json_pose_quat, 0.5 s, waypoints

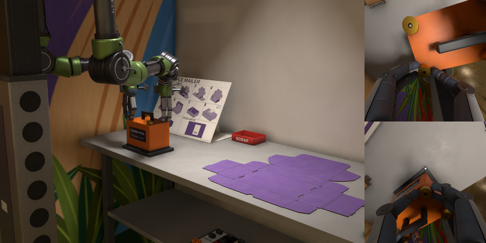R 464 -64 947, -1 -1 -100, -53 -85 2, 24, tips 0 -21 145, 12 20 146, -12 21 146. L 381 63 945, 1 0 -100, -34 -94 -1, 24, tips 0 21 145, 12 -20 146, -12 -20 147. Base. Camera -584 -1236 1285, 68 70 -22, 72 -70 1
{"right": {"position": [0.464, -0.064, 0.947], "rotation": [0.009, 0.961, -0.277, -0.003], "gripper": 0.024, "thumb": [0.000, -0.021, 0.145], "index": [0.012, 0.020, 0.146], "middle": [-0.012, 0.021, 0.146]}, "left": {"position": [0.381, 0.063, 0.945], "rotation": [0.002, -0.985, 0.175, -0.002], "gripper": 0.024, "thumb": [0.000, 0.021, 0.145], "index": [0.012, -0.020, 0.146], "middle": [-0.012, -0.020, 0.147]}, "base": [0.000, 0.000, 0.000]}

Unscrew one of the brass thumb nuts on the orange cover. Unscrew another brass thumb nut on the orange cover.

{"right": {"position": [0.465, -0.062, 0.947], "rotation": [0.003, 0.920, -0.392, 0.000], "gripper": 0.001, "thumb": [0.000, -0.003, 0.138], "index": [0.012, 0.006, 0.142], "middle": [-0.012, 0.007, 0.142]}, "left": {"position": [0.380, 0.062, 0.946], "rotation": [0.001, -0.956, 0.293, 0.002], "gripper": 0.001, "thumb": [0.000, 0.005, 0.140], "index": [0.012, -0.007, 0.142], "middle": [-0.012, -0.007, 0.143]}}
